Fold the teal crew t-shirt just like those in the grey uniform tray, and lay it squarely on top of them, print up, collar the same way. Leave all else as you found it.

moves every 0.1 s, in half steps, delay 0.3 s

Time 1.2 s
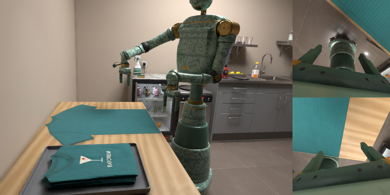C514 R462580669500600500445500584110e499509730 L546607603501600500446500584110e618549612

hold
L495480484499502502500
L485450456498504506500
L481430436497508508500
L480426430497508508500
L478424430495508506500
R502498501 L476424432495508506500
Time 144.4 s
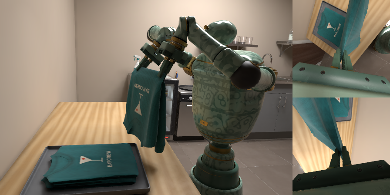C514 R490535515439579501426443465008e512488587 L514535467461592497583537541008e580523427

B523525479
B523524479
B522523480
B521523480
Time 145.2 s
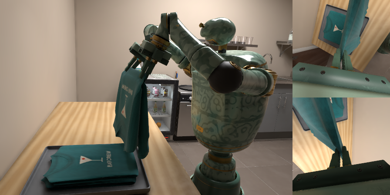C514 R478535505439579508422443474008e508488573 L495535454460592502588537530008e556523405

B518519484
B517518484
B516517485
B514516486
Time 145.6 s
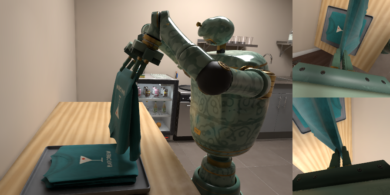C514 R472535501440579511421443478008e506488567 L487535449461592504589537526008e545523398

B513515487
B513514488
B512513489
B511512490
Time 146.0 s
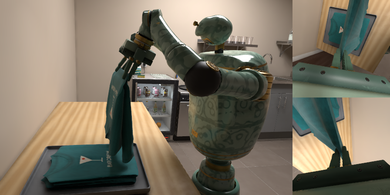C514 R468535498440579514420443481008e504488563 L480535446461592506590537522008e536523392

B510511491
B509511491
B508510492
B508508493
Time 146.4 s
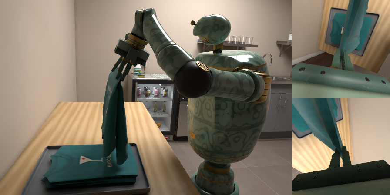C514 R464535496441579516419443484008e502488560 L475535443461592507591537519007e529523387

B507506494
B505506495
B504505496
B503504497
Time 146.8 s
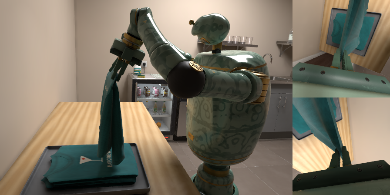C514 R462535494441579517419443486008e501488557 L471535441461592508591537517007e523523384

B503503498
hold
hold
hold
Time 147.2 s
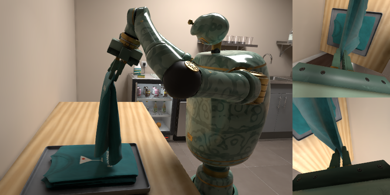C514 R460535493441579518419443487008e500488556 L470535441461592508591537516007e521523383

hold
hold
hold
hold
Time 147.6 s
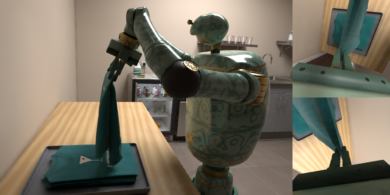C514 R460535493441579518419443487008e500488555 L469535441461592508591537516007e520523382

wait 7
R498500499499500502500 L498498499499500502500
R495500496499498504500 L494498498498500503500
R488500496499498504500 L487498498498500506500
R482498494500498507500 L480498493498500509500
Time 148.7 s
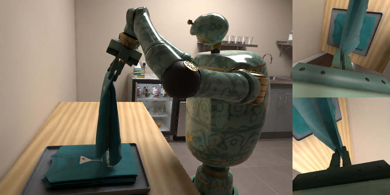C514 R460535493441579518419443487008e500488555 L469535441461592508591537516007e520523382

R474498491497500510500 L474498491498498513500
R468498489496498512500 L468498489496498515500
R461498488495498514500 L464498488497498518500
R457498487496498515500 L460498487496500519500
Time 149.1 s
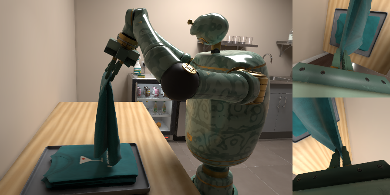C514 R457535492438576517422439486008e499489555 L466535439457590507590542516007e520524383

R454498485495496516500 L456498485494500521500e492542511
R450498483494496518500 L452496481495498524500e491548516
R446498482493496520500 L448496483495498526500
R443498482494496521500 L446498482494498528500
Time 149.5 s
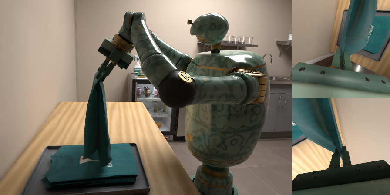C514 R448535489431571513428432487008e497493554 L458535437446584504584553515007e518529384

R442498481494496521500 L444498481494498528500
R440498480493496522500 L443498479494498528500
R439498479493494522500 L443498479494498528500
R439498479493494522500 L441498478493498530500
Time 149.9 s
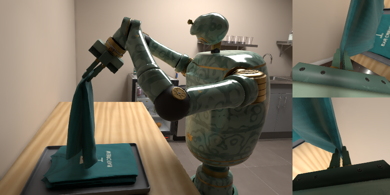C514 R437535485422562509438423488008e493499552 L447535433432573500573567514007e517539387

R439500479493494522500 L441498478493496530500
R440502480493494522500 L442500481494496528500
R440502480493494522500 L443502482494498528500
R442504481494496521500 L446504482494498528500
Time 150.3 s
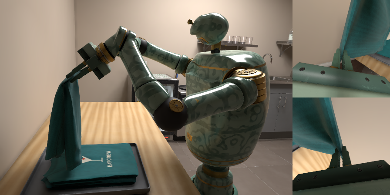C514 R424535481413550503450414490008e490506550 L434535428419559496558581511007e517547389

R444504481494496521500 L449504481494498528500
R449504481496494519500 L450504483495500526500
R452504484496494519500 L454504485495500524500
R455504486497496518500 L458504486496498522500
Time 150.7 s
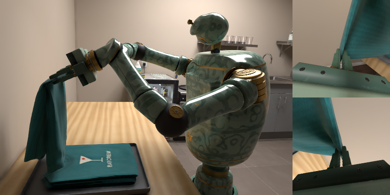C514 R411536477407537499463407492008e488512546 L422536424410543492542590509007e518552390

R462506487496496515500 L462504487496498519500
R466504489495496514500 L467504487497500518500
R472504491496496512500 L473504492498500513500
R478502493497498510500 L479502494499500512500
